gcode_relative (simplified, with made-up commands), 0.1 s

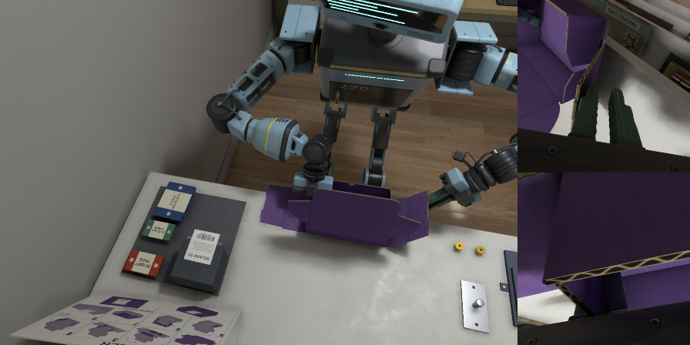R 542 -122 840, 54 2 -84, -2 100 1, 3. L 483 197 907, 29 -66 -69, -2 72 -69, 13. Base. Camera 1036 -83 1812, -52 -20 -83, -24 97 -7

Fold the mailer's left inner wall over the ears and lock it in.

T1 G91 G1 X0.0 Y0.0 Z0.0 A0.0 B0.0 C0.0 S0.0
T2 G91 G1 X0.0 Y0.0 Z0.0 A0.0 B0.0 C0.0 S13.0
